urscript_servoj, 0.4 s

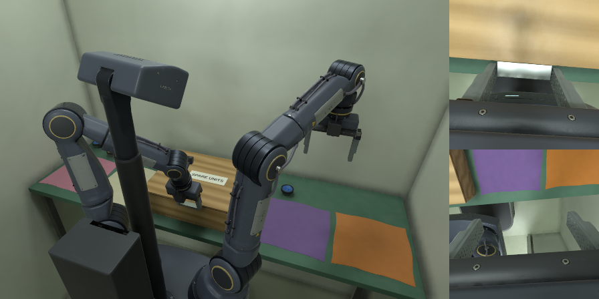R joints -71 15 -100 62 -3 111 -30, 342 -383 388, 0 0 -100, 0 -100 0, 110. L joints -56 9 -2 130 -31 53 72, 274 40 117, 27 0 -96, 0 -100 0, 70. Torso joints 392. Base. Camera -417 -340 846, 79 28 -54, 34 -94 0
servoj([-1.2326, 0.2555, -1.7430, 1.0766, -0.0587, 1.9393, -0.5204]) # right
rq_move(0) # right
servoj([-0.9816, 0.1502, -0.0434, 2.2604, -0.5381, 0.9222, 1.2619]) # left
rq_move(93) # left
set_torso([0.392])
set_base([0.000, 0.000, 0.0000])

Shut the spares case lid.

servoj([-0.9799, 0.1523, -0.0440, 2.2625, -0.5393, 0.9181, 1.2622]) # left
rq_move(67) # left
set_base([0.000, 0.000, 0.0002])
